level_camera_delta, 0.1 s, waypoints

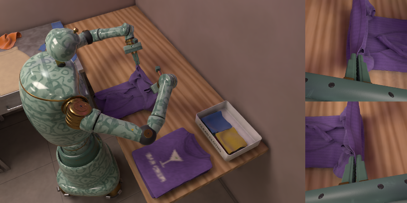R -16 1027 970, -30 78 55, 81 -10 58, 4. L -130 1030 1190, 27 77 -57, -94 9 -32, 3. Base. Camera 1984, -3 77 64, 100 3 0

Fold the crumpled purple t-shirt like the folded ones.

R525527512494500505496 L525528512500499498499 B499500500
